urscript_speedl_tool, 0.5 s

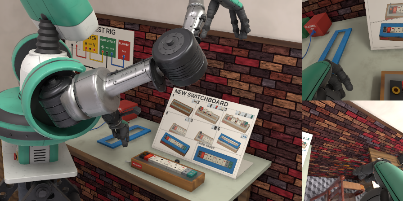R 210 138 1080, 0 100 0, 93 0 38, 96, tips 15 -12 123, 21 106 124, 4 106 125, -13 107 122, -28 104 102. L -58 662 1431, 25 97 -2, -6 0 -100, 10, tips 17 -28 106, 18 -63 107, 6 -43 73, -10 -40 65, -22 -39 59. Base. Camera 744, 2 31 95, 100 -6 0

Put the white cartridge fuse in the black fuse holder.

speedl(in_tool([0.000, 0.000, 0.000, 0.00, 0.00, 0.00]), a=5) # right
rq_move(0) # right
set_thumb([0.000, 0.000, 0.000]) # right
set_index([0.000, 0.000, 0.000]) # right
set_middle([0.000, 0.000, 0.000]) # right
set_ring([0.000, 0.000, 0.000]) # right
set_little([0.000, 0.000, 0.000]) # right
speedl(in_tool([-0.023, -0.001, 0.085, 0.02, 0.01, -0.04]), a=5) # left
rq_move(232) # left
set_thumb([0.000, -0.001, 0.001]) # left
set_index([0.001, -0.008, 0.003]) # left
set_middle([0.002, 0.000, 0.006]) # left
set_ring([0.000, 0.000, 0.007]) # left
set_little([0.000, 0.001, 0.004]) # left
set_base([0.000, 0.000, 0.000])
